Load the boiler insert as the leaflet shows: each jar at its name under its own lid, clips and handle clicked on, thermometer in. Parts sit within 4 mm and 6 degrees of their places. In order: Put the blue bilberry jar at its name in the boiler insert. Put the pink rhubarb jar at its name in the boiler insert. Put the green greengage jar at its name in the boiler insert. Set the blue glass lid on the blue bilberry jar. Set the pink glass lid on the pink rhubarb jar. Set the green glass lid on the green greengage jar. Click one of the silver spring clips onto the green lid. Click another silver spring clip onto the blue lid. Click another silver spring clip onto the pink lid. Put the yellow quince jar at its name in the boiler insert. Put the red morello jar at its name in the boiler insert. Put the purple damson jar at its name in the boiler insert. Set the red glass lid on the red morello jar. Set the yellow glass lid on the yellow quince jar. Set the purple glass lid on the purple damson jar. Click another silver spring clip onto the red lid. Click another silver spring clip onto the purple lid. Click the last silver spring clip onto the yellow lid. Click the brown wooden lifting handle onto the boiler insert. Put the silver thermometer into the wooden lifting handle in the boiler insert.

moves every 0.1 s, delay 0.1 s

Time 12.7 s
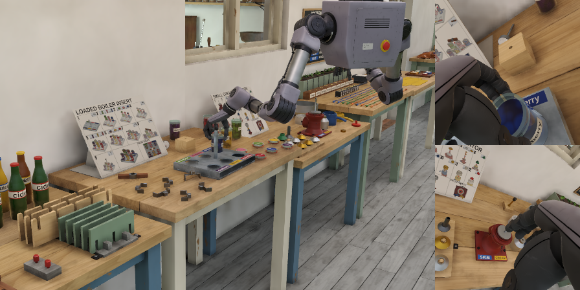C516 R665598932497600506456494590096t515488623i526605624m505606625r484606622l460602603e705606854 L502653814501600498595499468052t518488625i523421625m505421625r488457556l472460550e562603733

L499476503t499504499i501494500m500494500r500501503l500501503
L498481520t497507499i501490500m500490500r500502506l501502505
L498493539t497507500i501489500m500488500r500503507l501503506
L499499549r500502506l500501505
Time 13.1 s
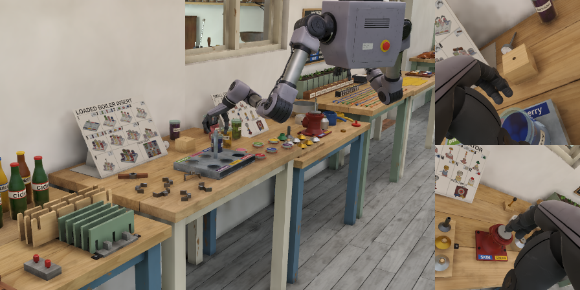C516 R665599931497600506456494590096t515488623i526605624m505606625r484606622l460602603e705606854 L501646820501600499595499468066t517494624i524412625m505413625r488459560l473462554e560603736

L498500548i500497500m500497500r500501504l500500504
L497499546t499500500i500501500m500501500r500500503
L497499547m500503500
L497499548i500503500m500503500
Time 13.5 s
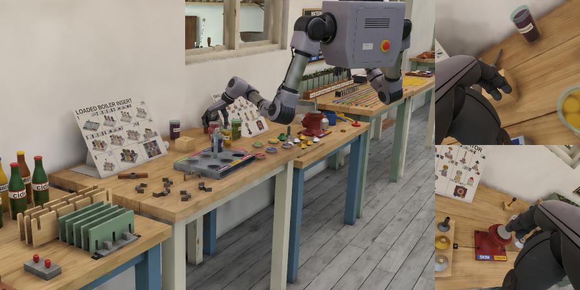C516 R665598932497600506457494590096t515488623i526605624m505606625r484606622l460602603e705606854 L500646841501600498595498468074t516497624i525408625m505408625r489460565l473462559e566612763

L498499547501500501500
L498499548
L498500548
L497499548
